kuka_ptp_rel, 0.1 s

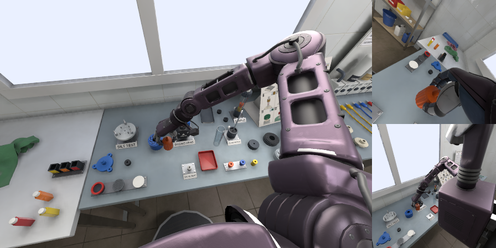R joints 107 37 -133 114 109 -19 -27, 417 -42 142, 0 0 -100, 13 99 0, 33, tips 13 16 104, 20 62 105, 5 62 105, -9 36 47, -18 35 42. Torso joints 765. Base. Head -18 52. Camera 123 -25 619, 59 -19 -79, -31 -95 0

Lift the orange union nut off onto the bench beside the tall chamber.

PTP_REL {A1 1.59, A2 -2.07, A3 -3.95, A4 0.81, A5 -10.08, A6 4.52, A7 12.35}
GRIP(18.5)
SET_torso({t1 -1.2})
